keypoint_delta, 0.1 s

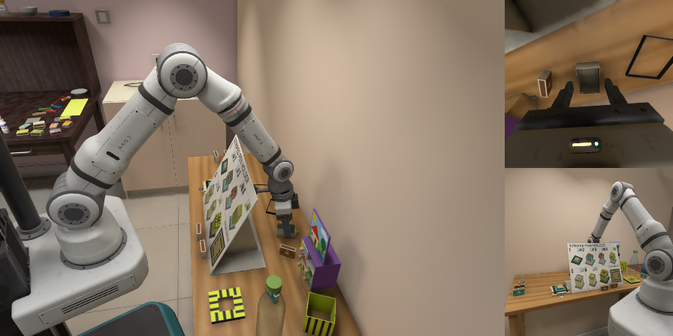R 131 695 731, 20 98 -1, 7 0 100, 60. Base. Camera 734, 2 55 84, 100 -3 0

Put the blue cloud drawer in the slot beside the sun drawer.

R500514500500500500500500500 B500500500
